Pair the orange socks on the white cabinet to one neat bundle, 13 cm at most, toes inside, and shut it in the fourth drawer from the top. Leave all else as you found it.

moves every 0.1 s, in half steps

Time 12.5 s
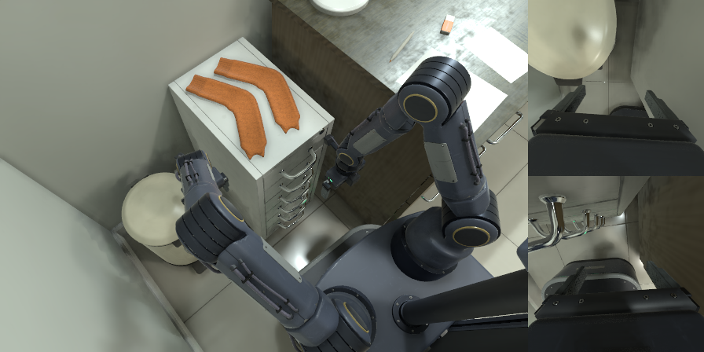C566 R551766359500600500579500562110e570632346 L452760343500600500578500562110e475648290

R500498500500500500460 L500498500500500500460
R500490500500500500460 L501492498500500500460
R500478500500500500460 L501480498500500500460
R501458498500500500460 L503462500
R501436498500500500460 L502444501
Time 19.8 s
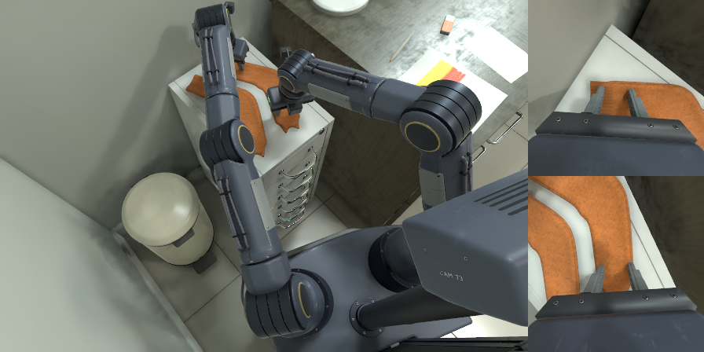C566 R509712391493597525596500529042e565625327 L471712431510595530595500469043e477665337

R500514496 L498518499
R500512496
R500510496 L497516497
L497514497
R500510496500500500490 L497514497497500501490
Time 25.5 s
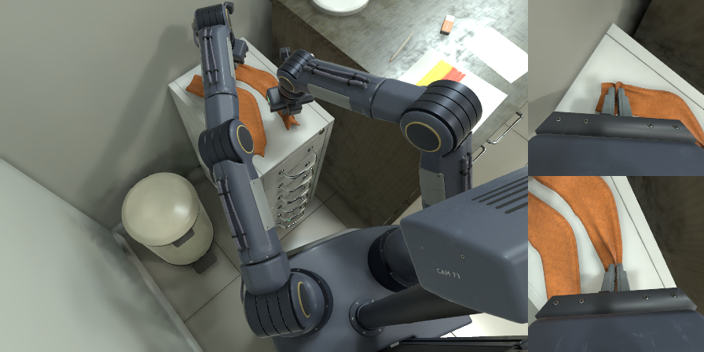C566 R509712391492597524595500530003e565625327 L471712431509595529595500470005e477664337

R500488496 L500488496
R495466491500502500500 L496466494499502502495
R490446487 L494446489
R477440482 L484442482500502500500
R463448475500502500500 L475448476498502499500
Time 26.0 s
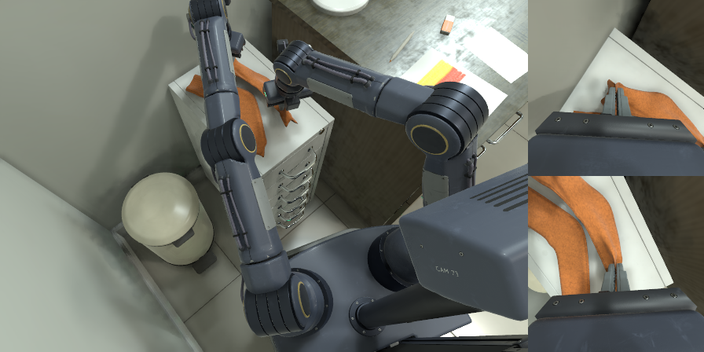C566 R507704389493597524596500529003e567623325 L469704429509595529595501469003e478664337

R450462468500506500500 L467464471498504499500
R442478462498506499500 L460478466500506500500
R442496462498506499500 L456494464500506500500
R449510466500504500500 L464508467497506501500
R461524468 L469524470
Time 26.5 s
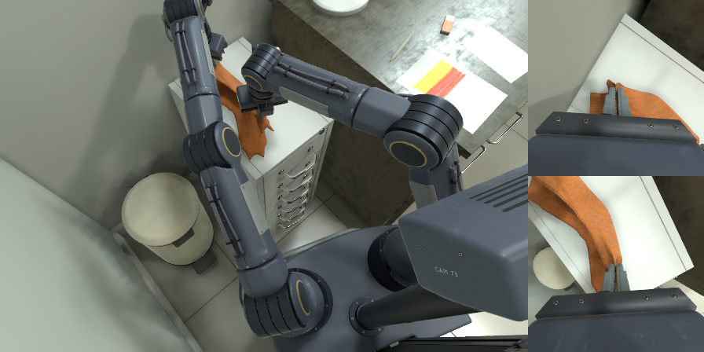C566 R492698380495597524597499524003e558626321 L458698421510596527593500464003e471657330

R471534470499502502500 L476532468
R483538469 L484536467
R492536468 L492534468
R496528472 L499528471
R501524477 L502522475
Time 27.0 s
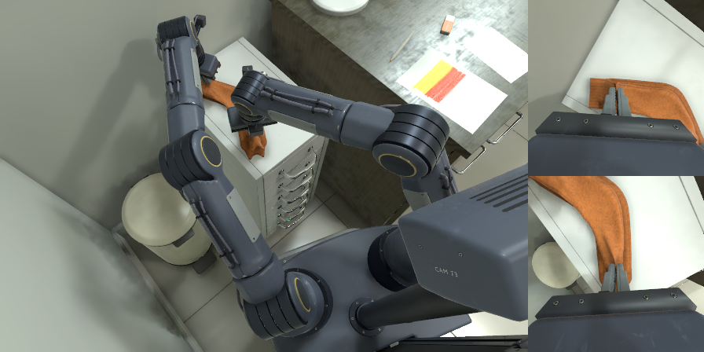C566 R487708372494597523597500523003e554628318 L454708413510596526593500464003e463649320

R505514483 L503514482
R505506489500500500519 L505508489500502500517
R502502494 L502502496
R501500498500500500540 L498500499500500500537
R502498501500500500532 L495498502
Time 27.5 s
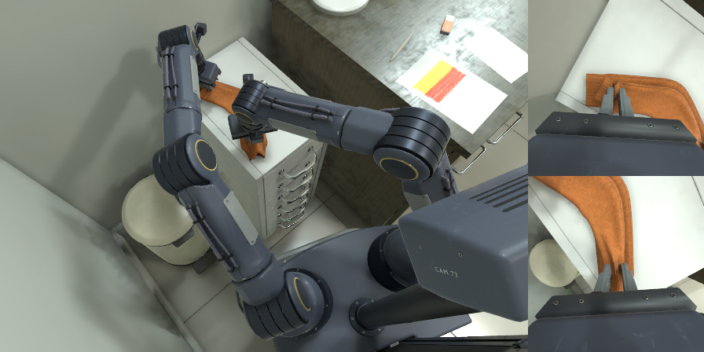C566 R487710369495597523597500523026e554627317 L454710410511596526593500463016e462648318

R502496501 L492498503
L490498504
R503496499 L490498504
L492498503
L497500501
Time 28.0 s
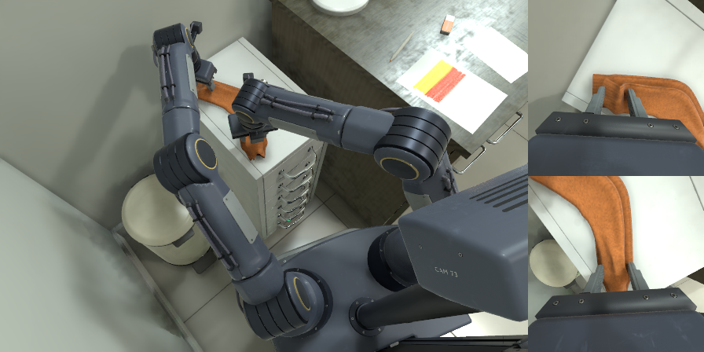C566 R487709369495597523597500523044e554627317 L451710411511596526593500463040e462650319

R501498498
L501498498
hold
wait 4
L504498500
hold
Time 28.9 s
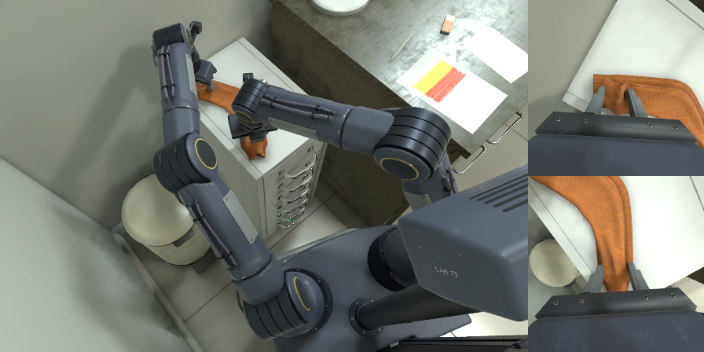C566 R487709369495597523597500523044e554627317 L451710412511596526593500463040e462650319

hold
L500498500
hold
R502494501 L501494498
R502484501 L503486499
R504470500 L505474498
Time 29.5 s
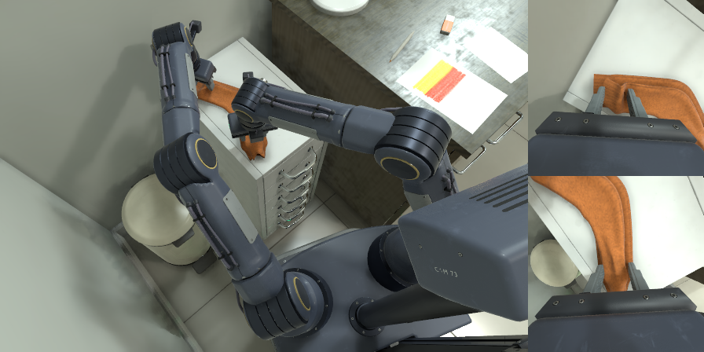C566 R487708370495597523597500523044e554627317 L451709412510596526593500463040e462650319

R512456498 L508466497500502500500
R526448500502496501500 L513464490497508501504
R544444503502492501500 L523468486496512505500
R563448505502490501500 L535476480495516507506
R578454505502490501500 L544486473493522506500
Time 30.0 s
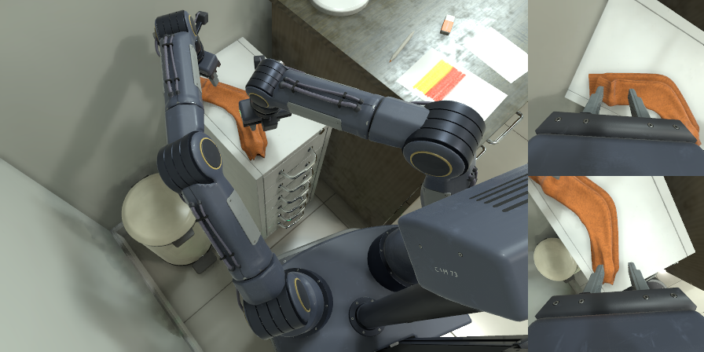C566 R496695370493597524596500528044e566621316 L456701409510597523590501456046e465646318

R589458505502488501500 L547494470491526505500
R594460505502486501500 L549498471491526507500
R592462504502488501500 L549500471491526507504
R593460507503488499500 L550498469491526507500
R593460507503486499500 L548498468492526508500
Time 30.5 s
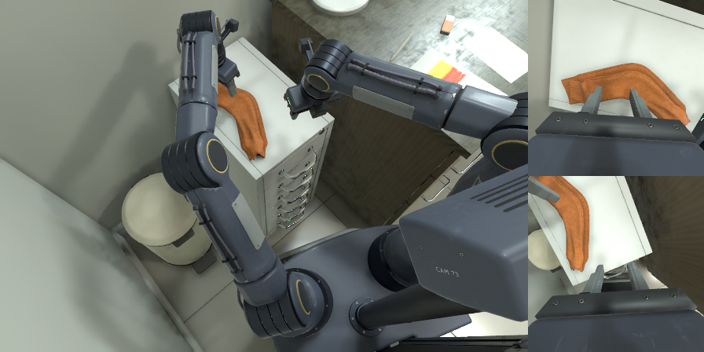C566 R521684372489596525592501539044e592615314 L469700401508599513576502435050e468641315

R591462506502486501500 L550498469491526507500
R587464504502488501500 L545498471491524507500
R578468505503490499500 L541498474493522506500
R558476503503492499500 L530498480494516504503
R540482502 L521498487497512503500
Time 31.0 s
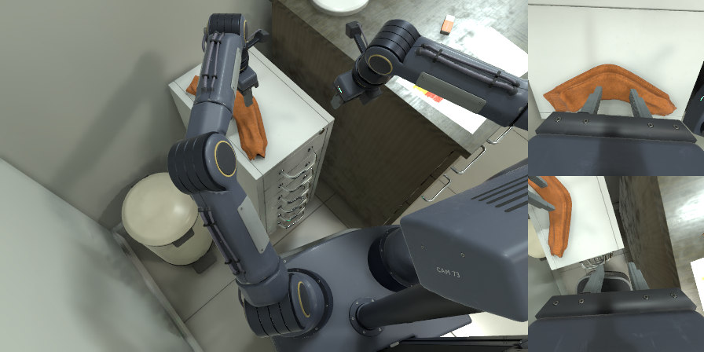C566 R542675373485595526587500549044e614617312 L480700394504600504561501421050e472637313

R523490501500498500500 L510500491497506501500
hold
R501498498
L501498498
hold
hold
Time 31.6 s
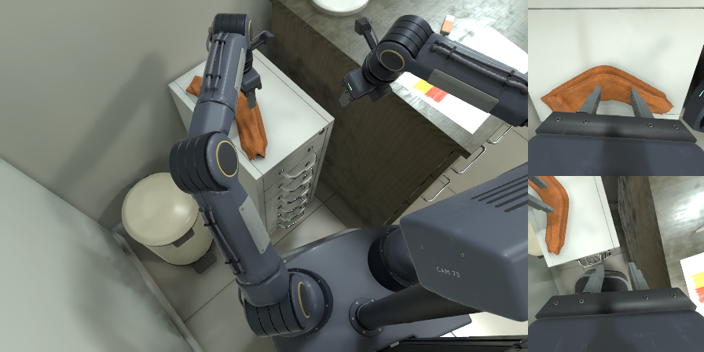C566 R545674374485595526587500550044e617617312 L482700393504600503559500419053e473637313

hold
hold
hold
R499498497 L498500499
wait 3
L502504496
L502518494
